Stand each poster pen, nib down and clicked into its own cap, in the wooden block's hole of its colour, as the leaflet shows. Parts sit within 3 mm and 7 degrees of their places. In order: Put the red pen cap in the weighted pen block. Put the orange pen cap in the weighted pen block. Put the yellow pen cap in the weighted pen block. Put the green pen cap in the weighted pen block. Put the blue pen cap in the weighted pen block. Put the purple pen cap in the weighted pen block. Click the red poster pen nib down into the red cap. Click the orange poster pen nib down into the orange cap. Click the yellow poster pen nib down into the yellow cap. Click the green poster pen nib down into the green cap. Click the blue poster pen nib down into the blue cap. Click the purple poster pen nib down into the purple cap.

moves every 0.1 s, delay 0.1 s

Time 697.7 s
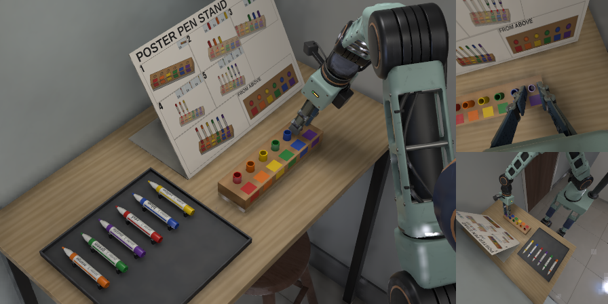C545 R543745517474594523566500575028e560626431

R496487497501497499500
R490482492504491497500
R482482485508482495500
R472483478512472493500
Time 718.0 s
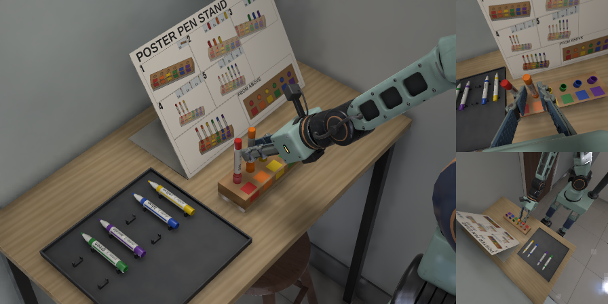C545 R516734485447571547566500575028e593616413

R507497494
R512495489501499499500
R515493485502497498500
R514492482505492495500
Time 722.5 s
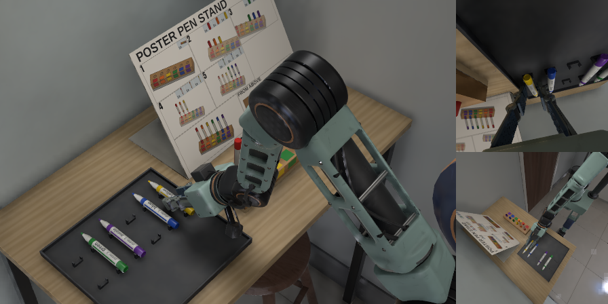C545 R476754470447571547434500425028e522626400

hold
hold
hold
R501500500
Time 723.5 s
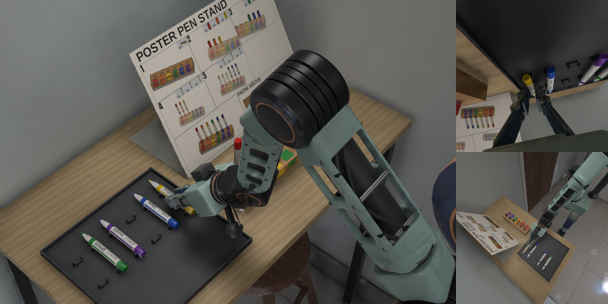C545 R476753470447571547434501425013e522625400

R517479497506486491500
R528478496510477486500
R536478495514469481500
R543479494516465478500
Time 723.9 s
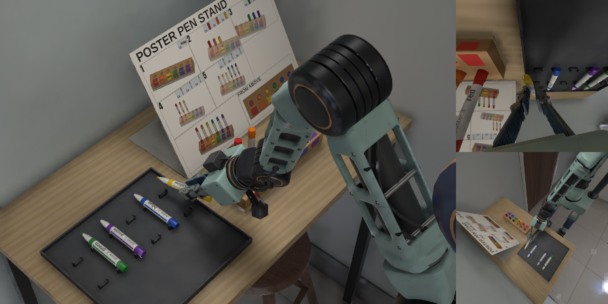C545 R488743468448575541464524410013e537615396

R545480493517463476500
R546480493518462475500
R545481494517464476500
R542482497517464477500
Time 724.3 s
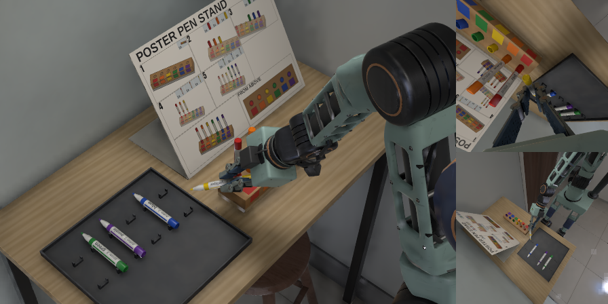C545 R507734465455583534528549418014e556607389

R539484500519463477500
R532486508522462478500
R524487515524461480500
R516489519524464483500
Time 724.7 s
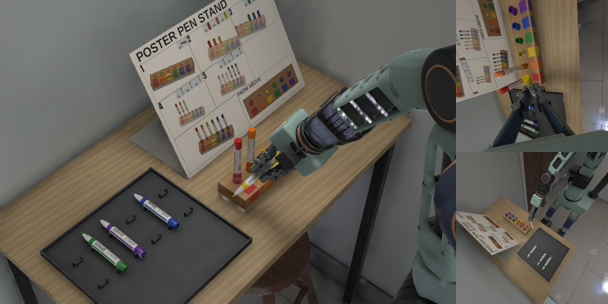C545 R521727468461584538579551466014e567605383

R511491520522468486500
R509492520521469487500
R508492520521469487500
R508491521522468488500
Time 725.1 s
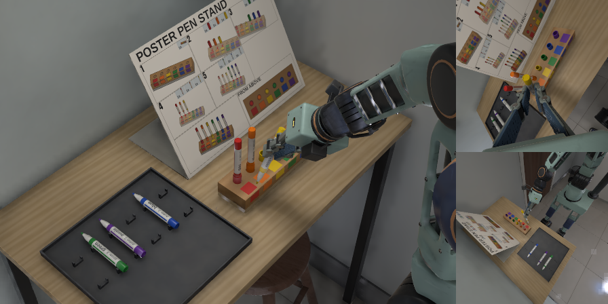C545 R526724476458579544591536522013e567605385

R507491523523467488500
R505492525523468488500
R498494524518474490500
R492497522513482492500
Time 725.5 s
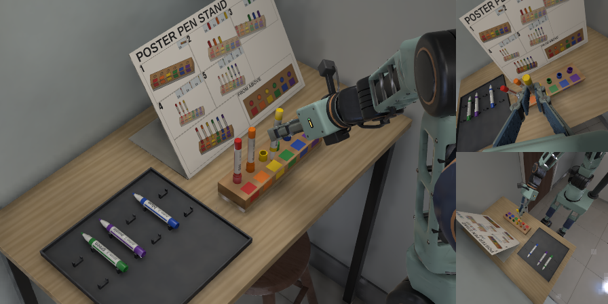C545 R528721485450573547575510565013e564606390

R489502518508490495500
R490505512e485506512
R493505506
R497504502
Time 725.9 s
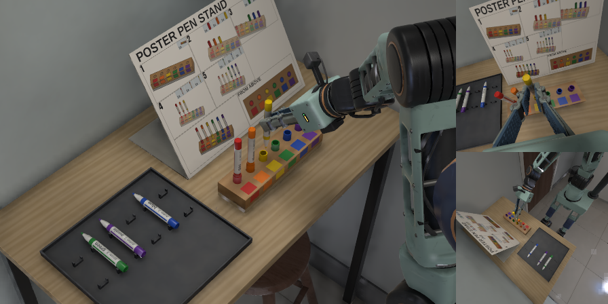C545 R523722493448572547567500575014e557609398

hold
hold
hold
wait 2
R500502499
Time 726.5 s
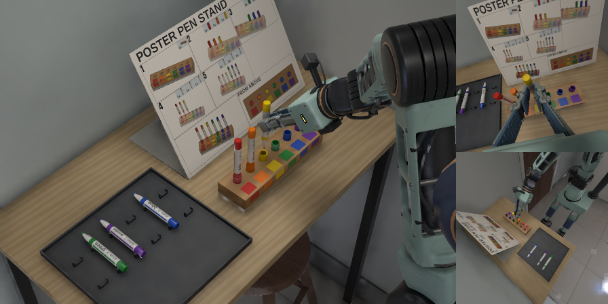C545 R523722493448571547567500574014e557610398

R499505499
R499509499
R500512500
R500513500
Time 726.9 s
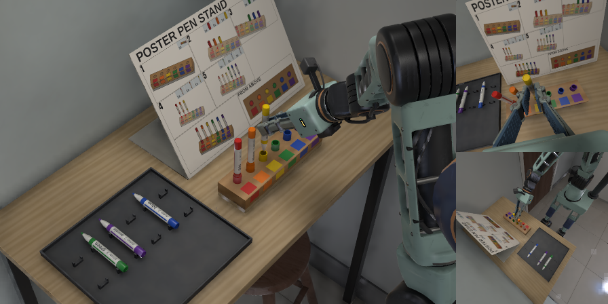C545 R523726492448571547567500574014e555611401

R500514500
R500513500
R501513500
R500510500
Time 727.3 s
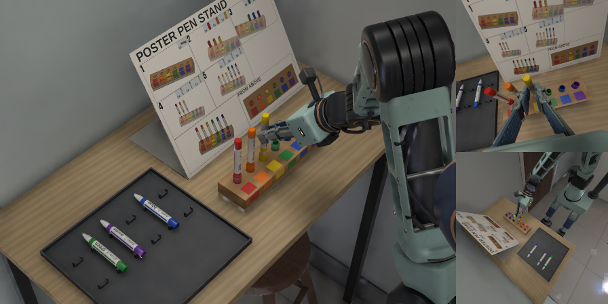C545 R523732492448571547567500574014e552613405

R500508500
R500506500
R500506500
R500506500
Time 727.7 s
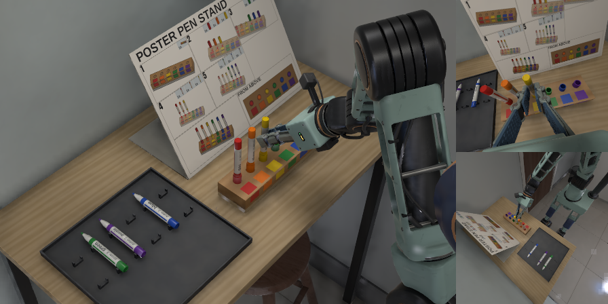C545 R523733492447571547567500574014e551614407

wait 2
R500504499
R500501499499500499514
hold
R500501500
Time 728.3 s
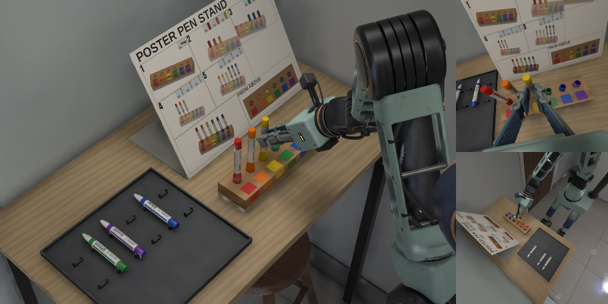C545 R523733492447571547567500574018e551614406

hold
hold
R503498497
R507496494
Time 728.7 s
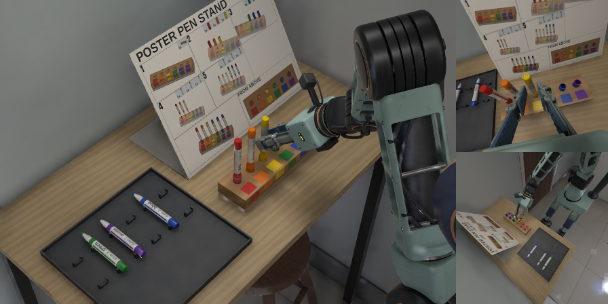C545 R523733492448571547567500574028e551614407

R512494488501499499500
R514493483502497498500
R509494476504491494500
R500497471507483490500
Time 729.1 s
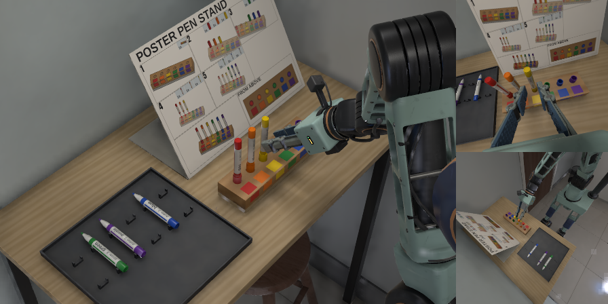C545 R527731487448571547565498576028e555611402

R486501468511475484500
R476505466514468479500
R470507465516465478500
R467507464517463477500
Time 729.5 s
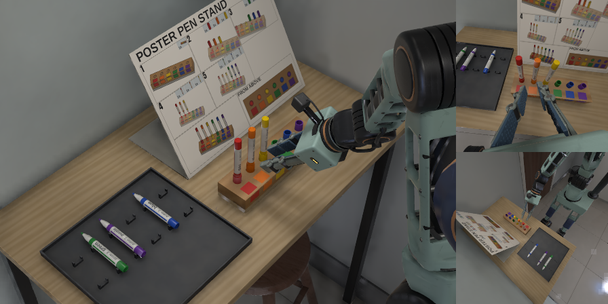C545 R521731472450577539524469592028e560607391

R467508463517463477500
R468507466516465478500
R478505477511476485500
R489502489505488493500
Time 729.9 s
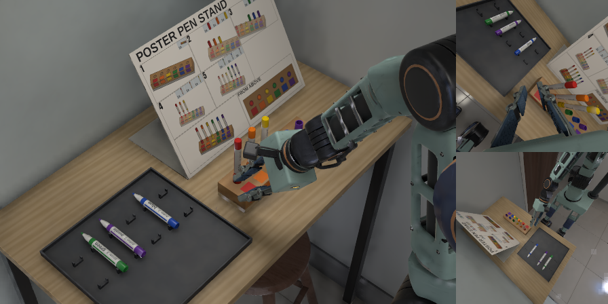C545 R509734459456583534468450581028e561606386

R494502494502493496500e503500503
R494502496502495497500e507500506
R495501497503495497500e507500506
R494500496503494497500e506500505
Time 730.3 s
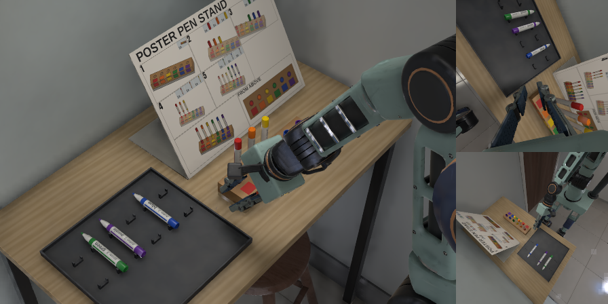C545 R504735455459585534452449571028e563606387

R493500495503494497500e503500504
R493501495503494497500e500500502
R493502494503494497500
R493502494503494497500
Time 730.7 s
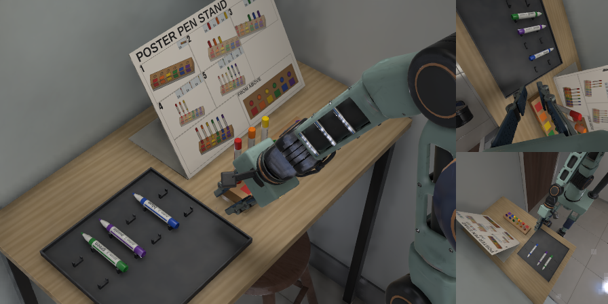C545 R502735453461585534445448565028e563606388

R494501495503494497500
R493501495503494497500
R491501495504493497500
R479503491509485493500
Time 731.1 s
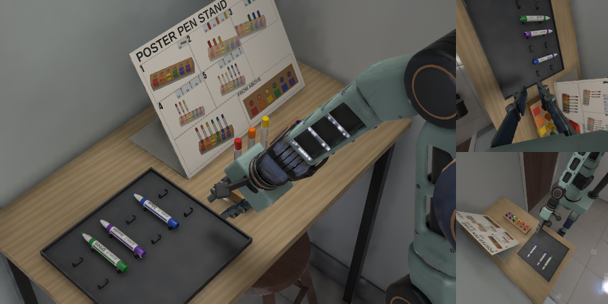C545 R499736451462586535435448556028e562606388

R466504487516476489500
R460505486518473488500e476505504
R460504487518473489500e470506497
R461503489517474491500e467507490
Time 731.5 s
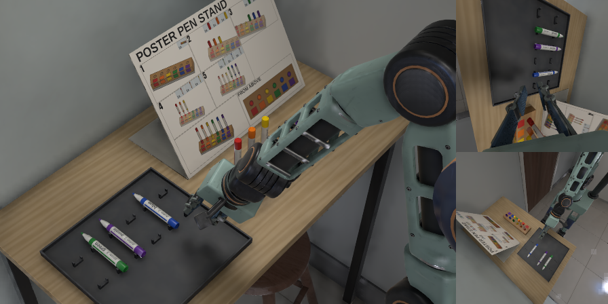C545 R485738446462583540414452518028e552608390

R461504489518475491500e465509485
R459504489518474490500e463510481
R458504488518473490500e463512477
R456506487520471490500e462515474
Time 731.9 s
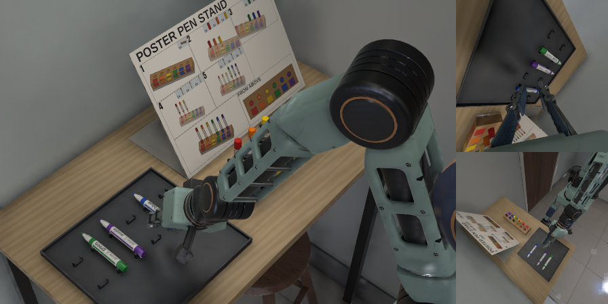C545 R467740442457578546410467472028e536613382

R452508485522469489500e460520471
R457508487519473490500e465520474
R468509490514479492500e473518480
R483508495508488496500e483512488
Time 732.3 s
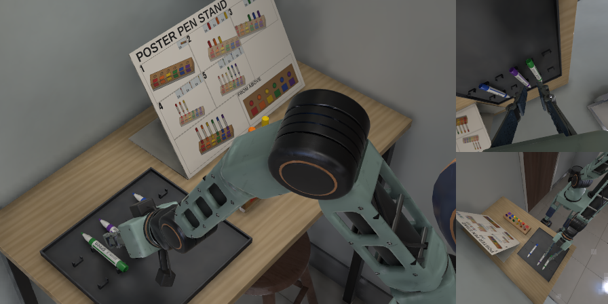C545 R449743437449572548428495431028e521621371

R493506498503495499500e491507495
R498503499501498500500e496503499
hold
hold
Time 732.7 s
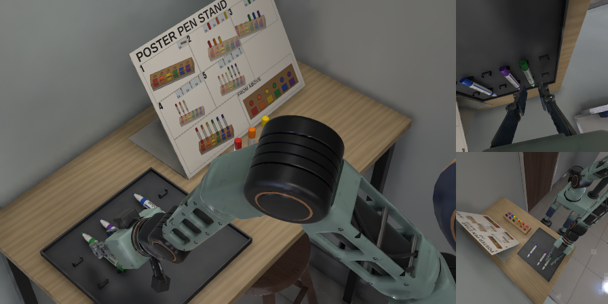C545 R445745436447571547434500425028e518623369

hold
hold
R501505500
R501510501
R501516501e488511498
